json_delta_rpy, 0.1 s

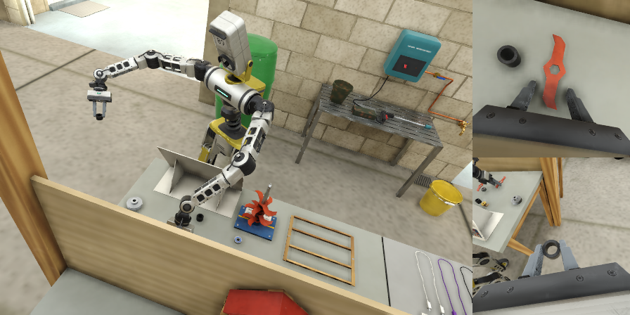R 539 -442 204, 42 60 -68, 82 -58 0, 32. L 623 334 15, 45 22 -87, 43 -90 0, 60. Base. Camera 1044 847 1169, -61 -44 -66, -70 69 18

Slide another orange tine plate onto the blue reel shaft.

{"right": {"grip": 0.20}}
